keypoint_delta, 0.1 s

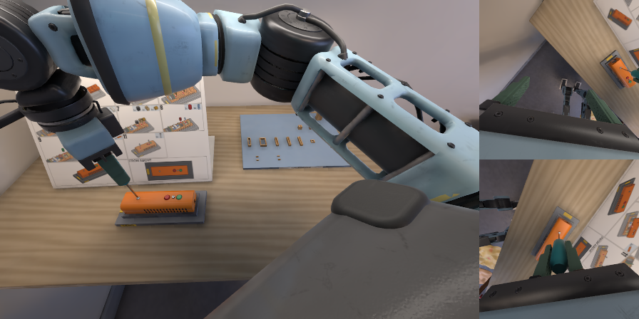R -226 263 202, 0 100 -1, -72 1 69, 25. L -416 144 18, 0 100 0, 83 0 56, 110. Base. Head -34 48. Camera 410, 0 74 67, 100 0 0

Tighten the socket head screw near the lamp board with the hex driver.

R500501500487500525513499475 L500500500 B500500500
